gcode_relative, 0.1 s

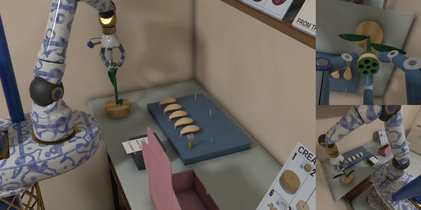R 366 339 242, 1 -1 -100, 37 93 0, 41, tips 0 -29 146, 25 14 145, -24 14 146. Base. Camera 23 -1288 958, 27 83 -49, 94 -34 -4

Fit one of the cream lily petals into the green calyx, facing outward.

G91 G1 X-0.4 Y-0.8 Z5.9 A0.0 B0.0 C0.0 S50.8
M100 (index) -0.9 -0.4 0.0
